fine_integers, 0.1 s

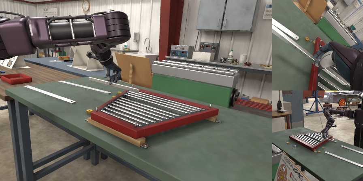R 555 -239 113, 0 0 -100, 96 -27 0, 7, tips 12 31 104, 20 51 105, 6 51 105, -8 36 47, -19 35 43. Base. Camera -270 -681 335, 90 34 -27, 36 -93 7
55464,-23946,11284,-24988,-19010,-80,730,1211,3087,10422,1963,5068,10518,587,5087,10529,-837,3551,4712,-1884,3535,4286,0,0,0

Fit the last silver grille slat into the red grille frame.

54701,-29469,11363,-25012,-18998,-59,0,1417,4536,9861,1858,4419,10301,524,4370,10231,-866,3528,4716,-1865,3536,4277,1,-11,0
